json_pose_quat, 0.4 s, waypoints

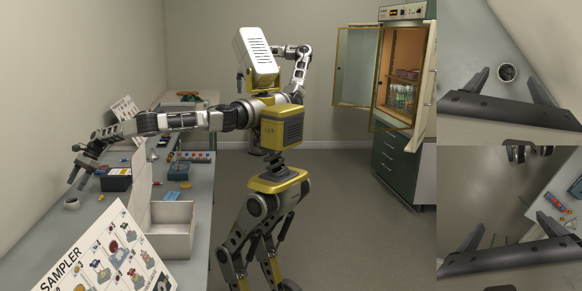R 374 -276 372, 0 0 -100, 0 100 0, 110. L 445 684 94, 0 61 -80, 100 0 0, 82. Base. Camera -951 1227 687, 69 -66 -30, -70 -72 -1
{"right": {"position": [0.374, -0.276, 0.372], "rotation": [0.000, 0.000, 1.000, 0.000], "gripper": 0.110}, "left": {"position": [0.445, 0.684, 0.094], "rotation": [0.226, -0.669, -0.671, -0.225], "gripper": 0.082}, "base": [0.000, 0.000, 0.000]}

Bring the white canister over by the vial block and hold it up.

{"left": {"position": [0.444, 0.708, 0.020], "rotation": [0.226, -0.670, -0.670, -0.225]}}
